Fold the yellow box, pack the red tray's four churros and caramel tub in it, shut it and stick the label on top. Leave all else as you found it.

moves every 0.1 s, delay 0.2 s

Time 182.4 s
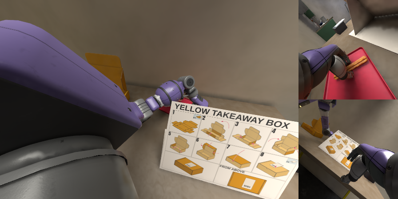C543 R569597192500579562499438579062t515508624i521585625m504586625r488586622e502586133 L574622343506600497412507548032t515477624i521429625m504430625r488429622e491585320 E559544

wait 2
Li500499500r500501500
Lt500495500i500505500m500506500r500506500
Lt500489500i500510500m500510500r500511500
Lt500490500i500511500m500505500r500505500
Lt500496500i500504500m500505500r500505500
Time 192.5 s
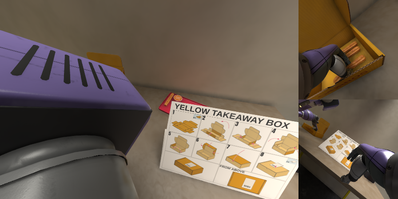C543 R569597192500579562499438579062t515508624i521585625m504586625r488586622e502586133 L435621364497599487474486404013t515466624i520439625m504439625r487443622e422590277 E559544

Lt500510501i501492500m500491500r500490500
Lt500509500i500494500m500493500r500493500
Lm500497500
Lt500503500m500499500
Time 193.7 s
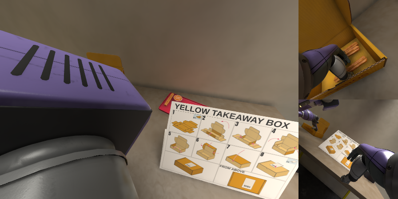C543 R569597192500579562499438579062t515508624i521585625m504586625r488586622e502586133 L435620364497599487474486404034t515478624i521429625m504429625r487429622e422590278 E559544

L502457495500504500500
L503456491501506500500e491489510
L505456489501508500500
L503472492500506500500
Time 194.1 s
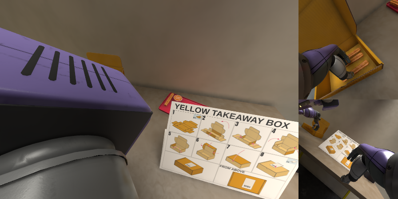C543 R569597192500579562499438579062t515508624i521585625m504586625r488586622e502586133 L436603363496599488470487405033t515477624i521429625m504430625r487429622e417585282 E559544

hold
L500499500
hold
hold
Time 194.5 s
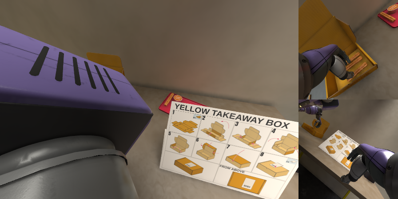C543 R569598192500579562499438579062t515508624i521585625m504586625r488586622e502586133 L437593360495599489464488407032t515477624i521429625m504430625r487429622e415583284 E559544

hold
L519499492499504496500t500506500i500494500m500493500r500493500
L538498483498508493500t500512500i500489500m500488500r500488500e498499495
L547497479498510492500t500516500i500484500m500483500r500486500e497499495
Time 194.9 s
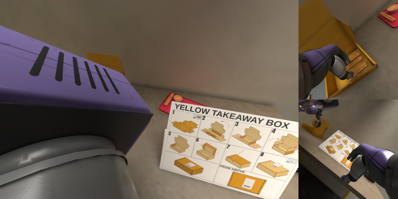C543 R569597192500579562499438579062t515508624i521585625m504586625r488586622e502586133 L440593359497599488462488408035t515478624i521428625m504429625r487428622e416583284 E559544

L546497479497510492500t500516500i500484500m500484500r500485500
L546497480497509492500r500489500
L547497480498510492500i500495500
L547499484498509492500
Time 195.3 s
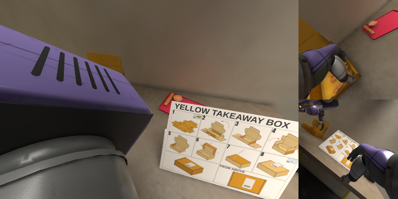C543 R569597192500579562499438579062t515508624i521585625m504586625r488586622e502586133 L460592350506599484448490415072t515496624i521409625m504410625r487410622e417584283 E559544

L548500490499508493500
L549501501500507496500
L548502510502506499500e516501531
L548504517503504500500
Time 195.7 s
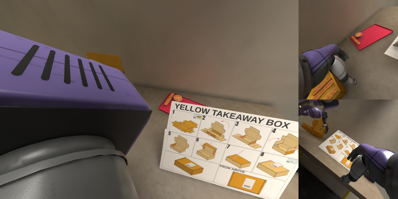C543 R569597192500579562499438579062t515508624i521585625m504586625r488586622e502586133 L481591345512598482437493423075t515498624i521408625m504408625r487408622e421587289 E559544

L547505521504503501500
L546505522504503502500
L546505523504503502500
L546505523505503502500
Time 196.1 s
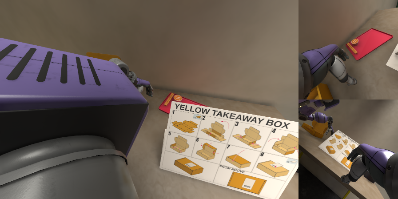C543 R569597192500579562499438579062t515508624i521585625m504586625r488586622e502586133 L501594353509599485432495426075t515498624i521408625m504408625r487408622e429585305 E559544

L546505523505503502500e528492532
L547505523505503501500
L546506523504503501500
L546506523504502501500
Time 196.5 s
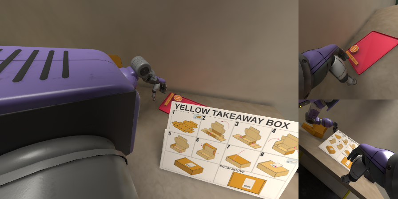C543 R569597192500579562499438579062t515508624i521585625m504586625r488586622e502586133 L521596362505599491429497430075t515498624i521408625m504408625r487408622e441581320 E559544

L547505523505502502500
L546505523505503502500
L545507522504503501500
L536516518503503501500
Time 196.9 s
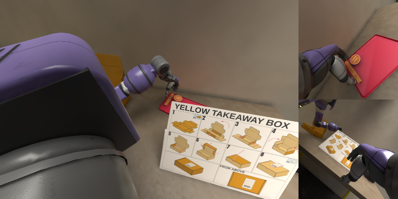C543 R569597192500579562499438579062t515508624i521585625m504586625r488586622e502586133 L541598372501600497426499432075t515498624i521408625m504408625r487408622e458577329 E559544

L524524512503502500500
L512518506
hold
hold
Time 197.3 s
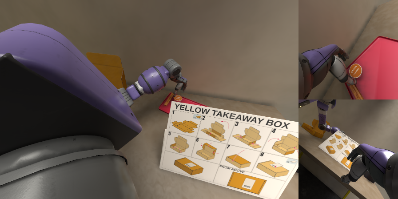C543 R569597192500579562499438579062t515508624i521585625m504586625r488586622e502586133 L552606377500600500424500435075t515498624i521408625m504408625r487408622e469578330 E559544

L500501500
L501503500
L502512498
L502521497
L502523498
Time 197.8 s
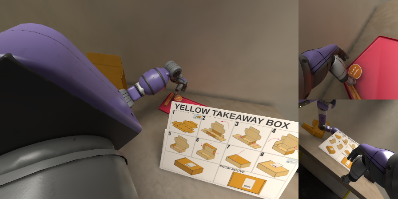C543 R569597192500579562499438579062t515508624i521585625m504586625r488586622e502586133 L553607377501600500424501435075t515498624i521408625m504408625r487408622e469579329 E559544

L502521499
L501518499
L500515499
L499509500
